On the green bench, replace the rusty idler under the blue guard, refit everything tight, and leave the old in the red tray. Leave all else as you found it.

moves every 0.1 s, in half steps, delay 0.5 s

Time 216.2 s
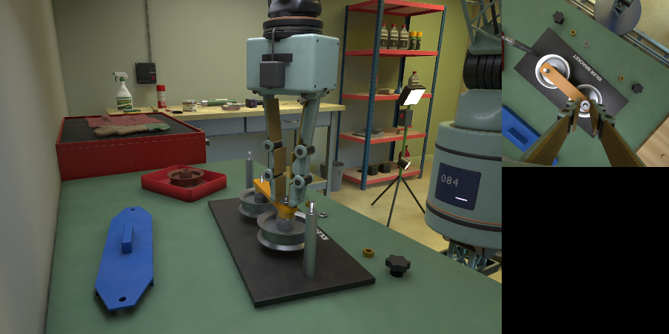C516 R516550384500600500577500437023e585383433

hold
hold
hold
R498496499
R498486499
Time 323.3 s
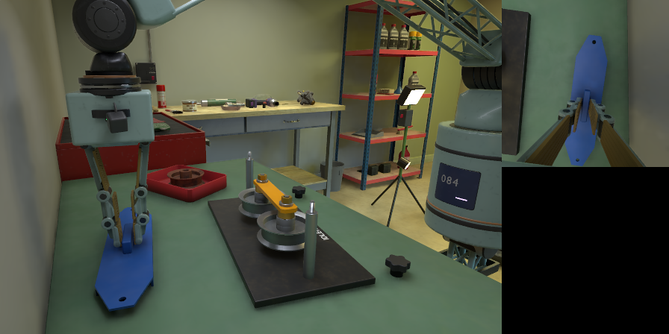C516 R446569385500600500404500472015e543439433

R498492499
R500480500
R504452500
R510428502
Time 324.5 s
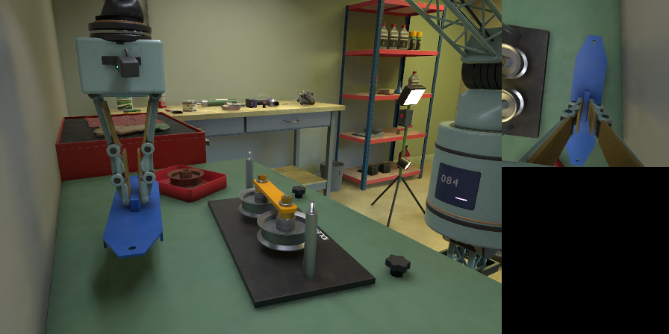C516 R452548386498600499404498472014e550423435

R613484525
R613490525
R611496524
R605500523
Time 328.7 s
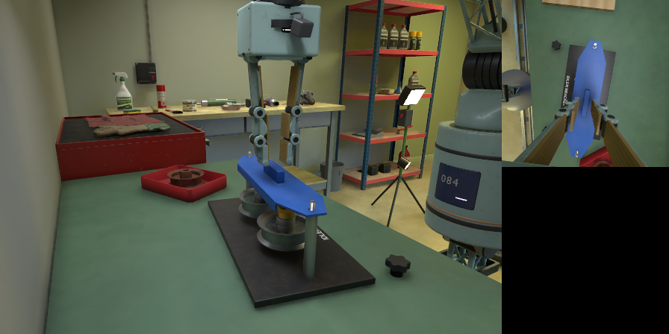C516 R512535399500600500405500468035e588375445

R587516440501422498500
R584528442499420497500
R581538445499420497500
R575552449499420497500
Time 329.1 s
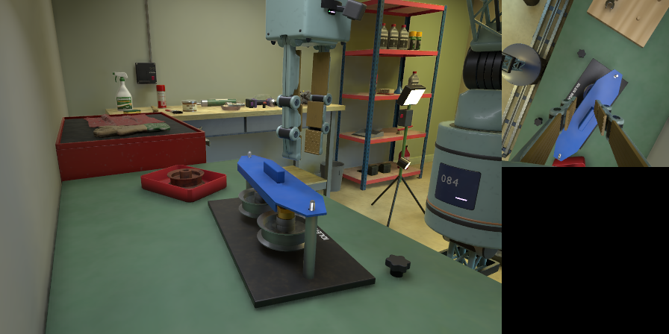C516 R525531389499600500431500427047e597370442

R568566454499420497500
R554578464497422497500
R538588475497422497500
R524584484499430497500
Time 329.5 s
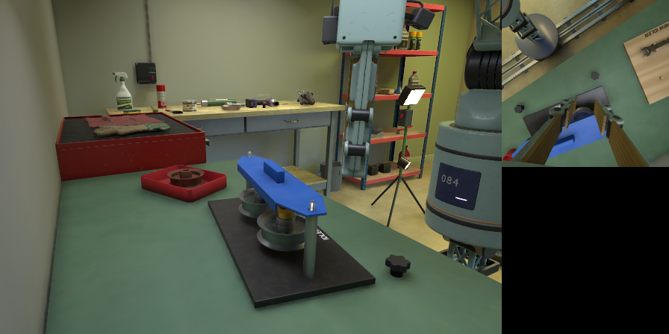C516 R543535377499600501483501401047e606368435

R512570492499446497500
R505548498498468499500
R500530500498486499500
R500516500
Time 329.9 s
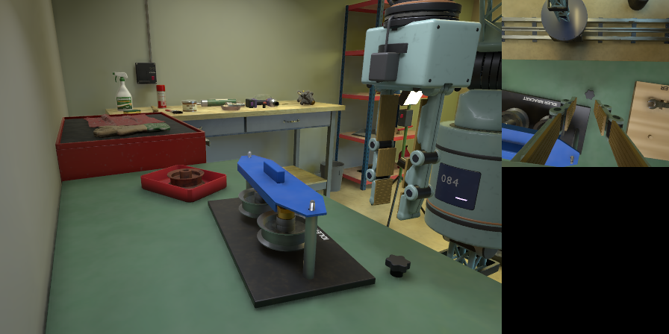C516 R556549368499600501540501408047e608373424

R498508499
R500504500
hold
hold
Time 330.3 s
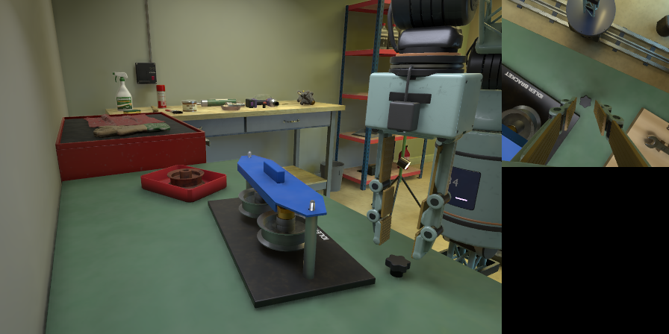C516 R559563367500600501569501427047e604381416

R500506500
R500514500
R500524500
R502528501
R500526500
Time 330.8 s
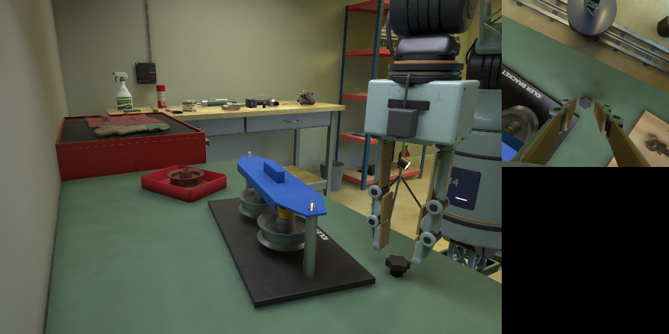C516 R558564367500600500569500428047e603382415

R500518500499500502460
R500508500499500502460
R502502501500500500460
R500500500500500500466
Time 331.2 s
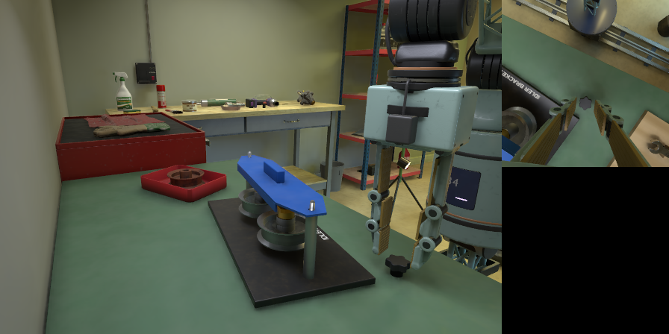C516 R559567367500600501569500427047e602384414

hold
hold
hold
R500492500
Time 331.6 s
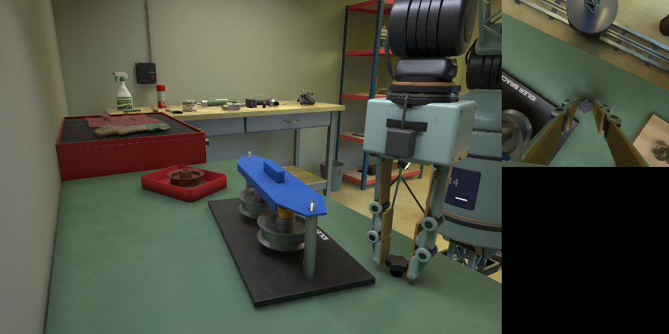C516 R559571367500600500569500427034e600386412

R500484500500496500500
R500472500500482500500
R498464499500464500500
R497452501501442498500
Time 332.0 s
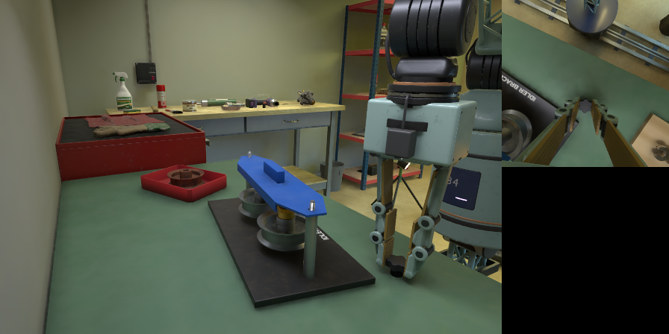C516 R559571367500600500569500427031e600386412

R496446500501428498500
R492442499501422498500
R488438497500422500500
R486438498500422500500
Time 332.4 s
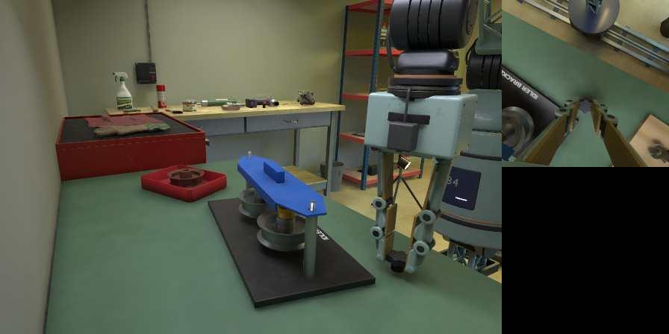C516 R559569367500600500571500429031e602384414

R482442497500422500500
R474444496500420500500
R467446495502420501500
R464450494502422501500
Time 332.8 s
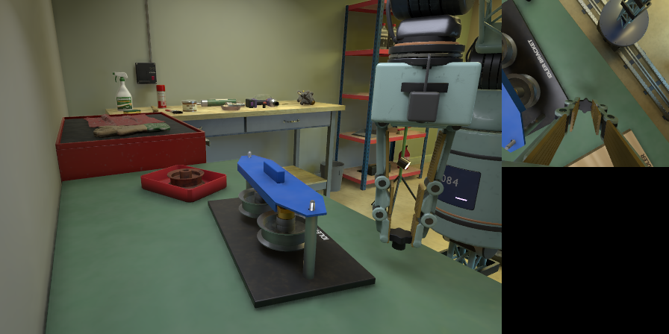C516 R558557367500600500596500473031e605378419

R460456492500422500500
R452464491500420500500
R447470493500422500500
R441478491500422500500
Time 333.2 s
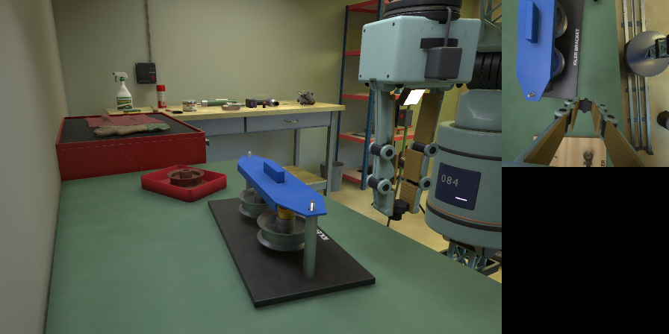C516 R554545366500600499595500530031e608373424

R439484490499422502500
R440492488499422502500
R443496492499422502500
R447502493499420502500
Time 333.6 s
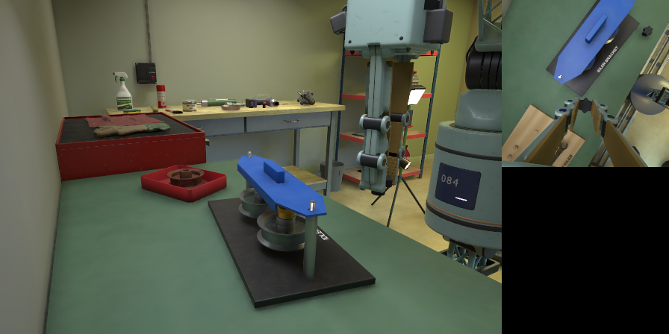C516 R545535365500600500564500577031e607372427

R455504493499422502500
R468510493498440504500
R478512495498458504500
R489512500499478502500
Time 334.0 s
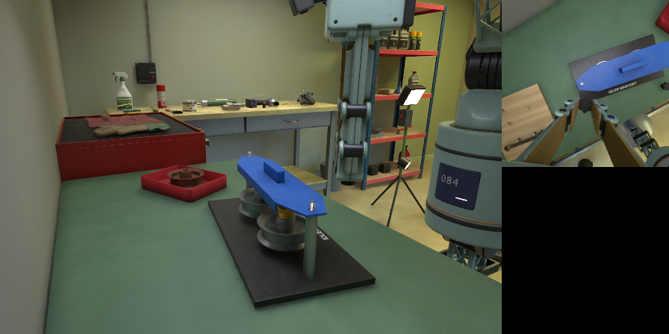C516 R533531363501600500512500599031e601376427

R497514501
R500514500
R500508500
R500504500
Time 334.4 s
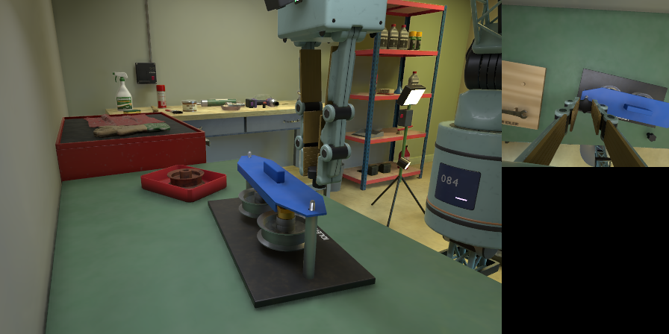C516 R524532361501600501464500593031e595380425

hold
hold
hold
R500502500
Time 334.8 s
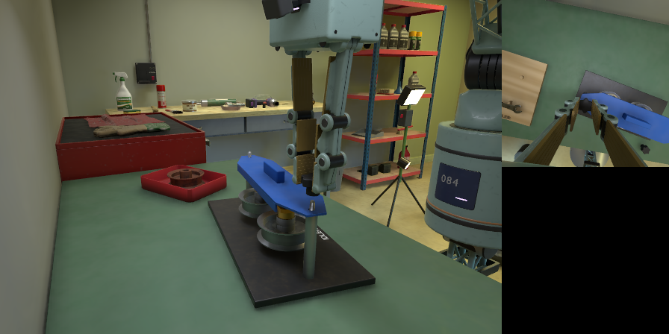C516 R522534361500600501451500587031e594382424

R500508500
R500516500
R500520500
R500518500
R500512500500506500500
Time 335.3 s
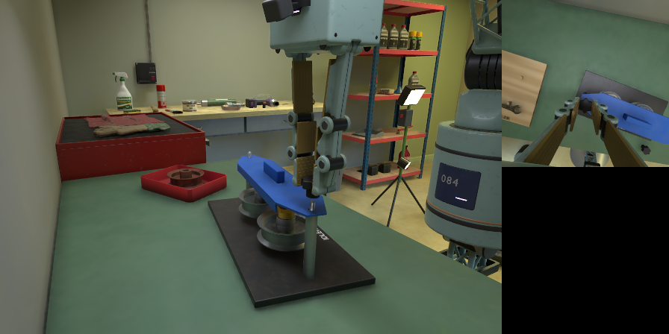C516 R522535361500600500451500587031e594382424

R500506500500534500500
R500502500502566501500
R500502500502582501500
R500502500501584498500
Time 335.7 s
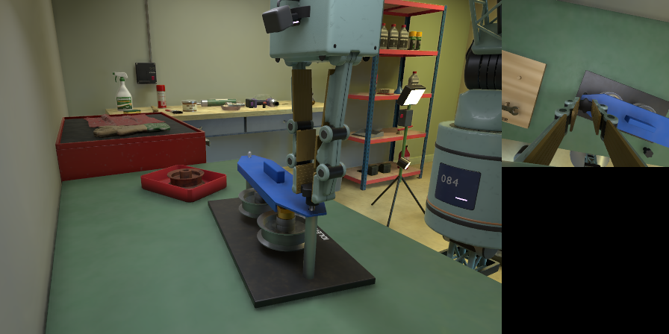C516 R522538361500600500451500587031e593383424

R500502500500584500500
R500502500500586500500
R500502500501586498500
R500502500500586500500
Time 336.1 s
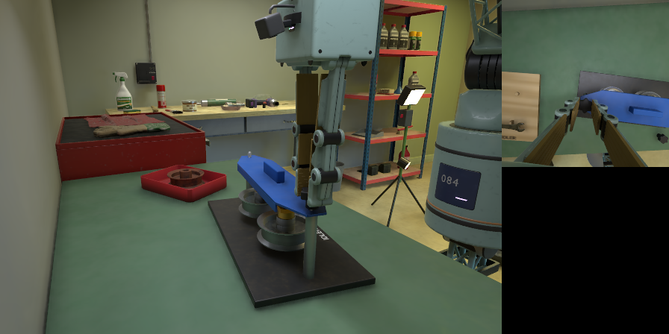C516 R522539361500600500481500598031e593383423

R500502500500586500500
R500502500501586498500
R500502500501584498500
R500502500500584500500
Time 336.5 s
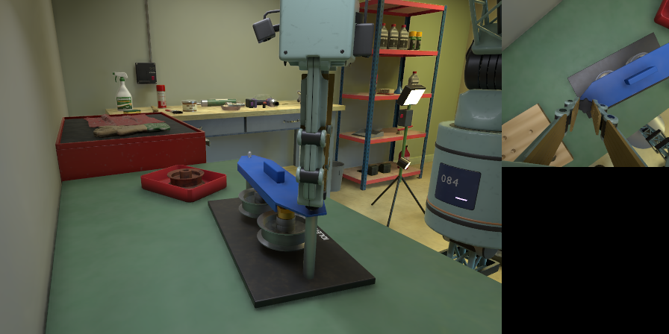C516 R522539361500600500533500594031e593383423

R500502500500584500500
R500502500500582500500
R500502500500582500500
R500502500500582500500
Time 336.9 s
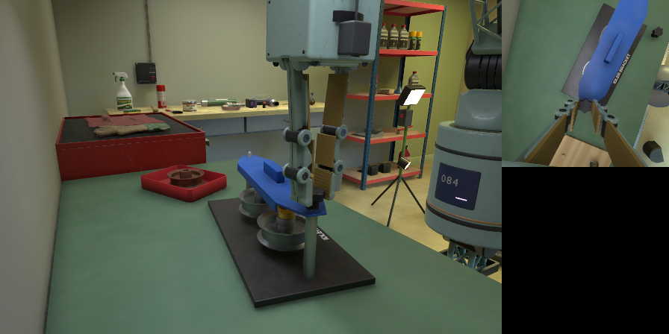C516 R522539361500600500586500550031e593384423

R500502500500582500500
R500502500500582500500
R500502500500584500500
R500502500500584500500
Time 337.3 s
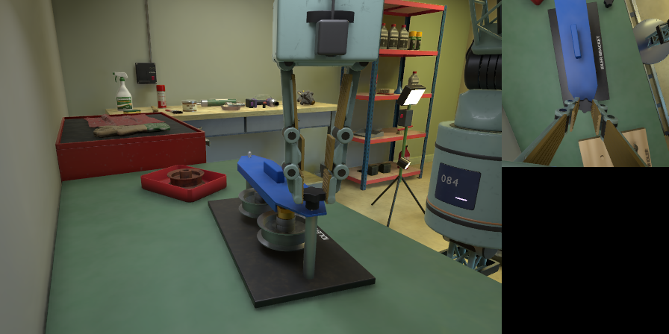C516 R522540361500600500600500492031e593384423

R500502500500582500500
R500502500500582500500
R500502500500582500500
R500502500500584500500
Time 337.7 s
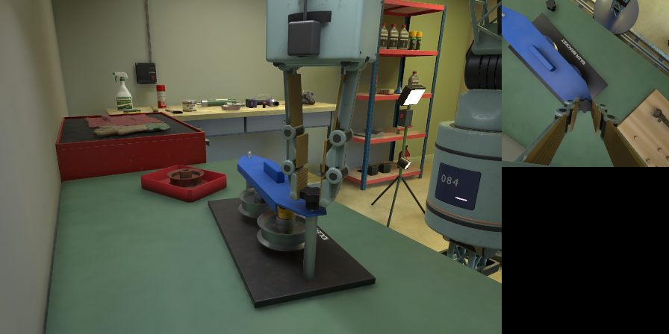C516 R522540361500600500582500443031e593384423

R500502500499582502500
R500502500500582500500
R500502500500582500500
R499502502499582502500
